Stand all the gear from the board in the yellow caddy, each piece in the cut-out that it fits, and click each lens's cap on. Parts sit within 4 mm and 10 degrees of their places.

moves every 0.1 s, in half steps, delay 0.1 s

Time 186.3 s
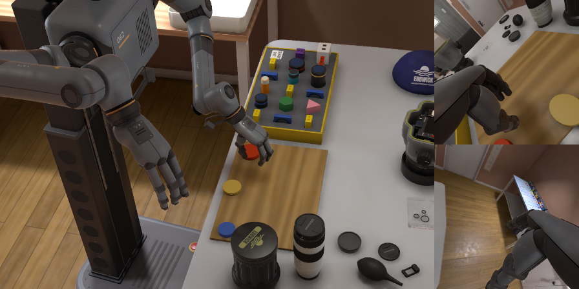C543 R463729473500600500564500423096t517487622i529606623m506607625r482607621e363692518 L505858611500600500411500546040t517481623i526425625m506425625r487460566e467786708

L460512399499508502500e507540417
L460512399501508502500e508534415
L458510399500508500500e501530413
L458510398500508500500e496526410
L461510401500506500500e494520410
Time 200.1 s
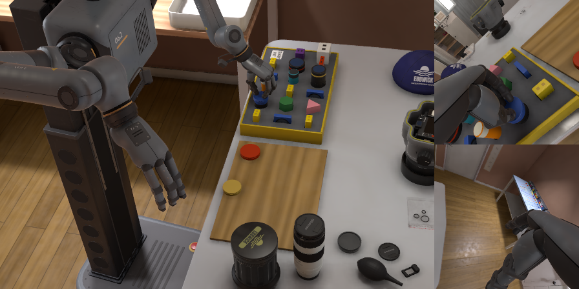C543 R461729472500600500564500423096t517487622i529606623m506607625r482607621e363692518 L515855686499600501406499535012t516468623i525440624m506439624r487460567e456740738

L499496504
L501488502t503501500m500499501
L500484500t501501500i500499500
Lt499500500i500502500m500501500
Li500503500
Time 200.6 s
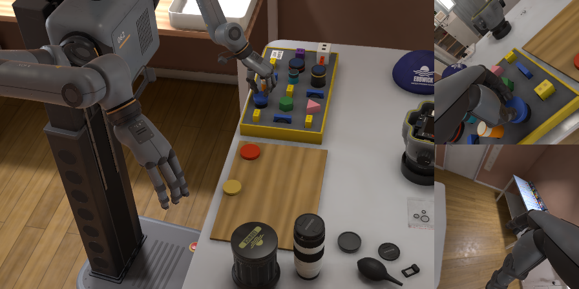C543 R463729473500600500564500423096t517487622i529606623m506607625r482607621e363692518 L515853687499600500406499534015t519468624i525435625m506437625r487460567e455737739

Lt498500500m500501499
hold
hold
Lt500502500i500498500m500498500
Lt500508500i501493500m500493500
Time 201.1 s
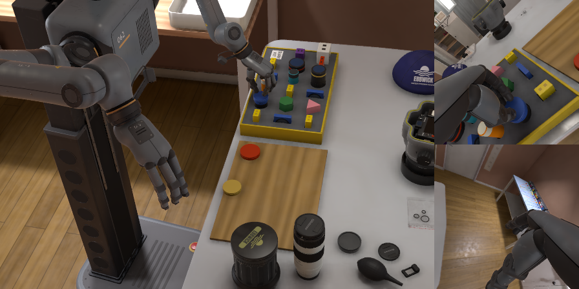C543 R463729473500600500564500423096t517487622i529606623m506607625r482607621e363692518 L515853687499600500406499534013t517468624i525438625m506438624r487460567e455737739

Lt500513500i501487500m500487500
Lt500517500i502484500m500484500
Lt500517500i502483500m500483500
L500500500
hold
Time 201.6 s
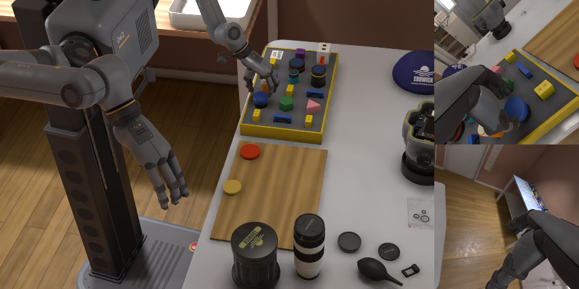C543 R463729473500600500564500423096t517487622i529606623m506607625r482607621e363692518 L515852687499600500406499534052t517487624i527419625m506419625r487460567e455737739

hold
hold
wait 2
L500504500
L500510500
L500516500
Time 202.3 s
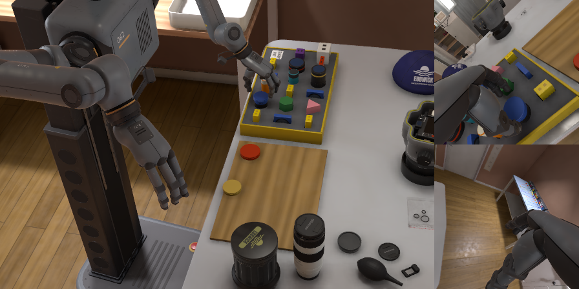C543 R463729473500600500564500423096t517487622i529606623m506607625r482607621e363692518 L515853687499600500406499534060t517491624i527415625m506415624r487460567e455737739

L500522500
L498520501
L500514500
L500506500
L500502500
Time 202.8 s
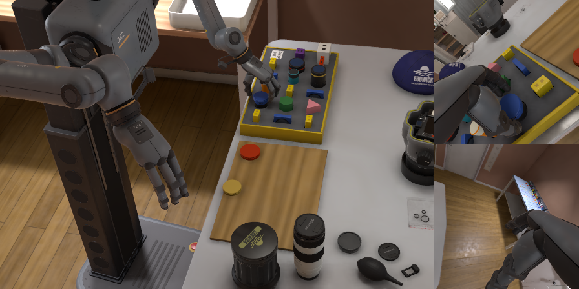C543 R463729473500600500564500423096t517487622i529606623m506607625r482607621e363692518 L515857687499600500406499534060t517491624i527415625m506415624r487460567e454742739

hold
hold
Lt500496499i500504499m500505500
hold
Lt500495500i500505500m500505500
Lt500495500i499505500m500505500
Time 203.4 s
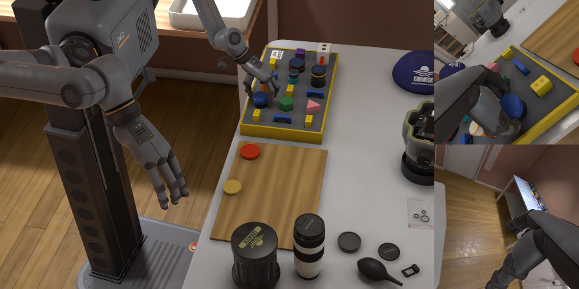C543 R463729473500600500564500423096t517487622i529606623m506607625r482607621e363692518 L515858687499600500406499534053t517488623i527418624m506419624r487460567e454742738

Li500505500m500505500
Lt500496500i500505500m500505500
Lt500501500i500499500m500501500
Lt501487499i500505500m500505499r500500499
Lt502474495i499511499m500511497r500500497
